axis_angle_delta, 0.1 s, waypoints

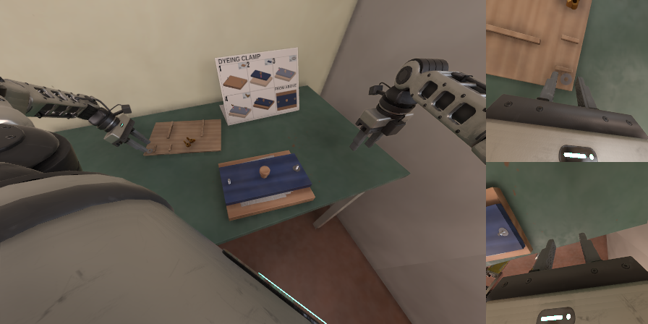R 605 -79 151, -1 0 -100, 73 -68 -1, 46. L 271 621 42, 30 -38 -87, -78 -62 0, 35. Base. Head 33 52. Camera 103 41 518, 52 33 -79, 54 -84 0

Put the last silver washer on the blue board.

right position: -0.1 0.0 0.0; rotation: -0.13 -0.99 0.06 0.4; gripper: 4.7
left position: 0.1 -0.3 -0.5; rotation: 0.89 0.42 0.20 0.5
base: 0.1 0.0 -0.1
head: -0.4 0.0
